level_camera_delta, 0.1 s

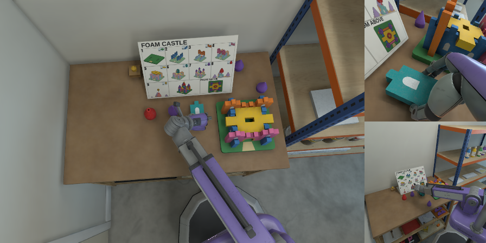R 69 1152 361, -3 93 38, 100 0 8, 59, tips 15 10 122, 24 84 123, 6 84 123, -8 29 64, -17 31 56. Base. Camera 2004, 0 96 28, 100 0 0

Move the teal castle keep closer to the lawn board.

R500513500500500500485t501512499i499492500m500494499r500500499l500500501 B500500500
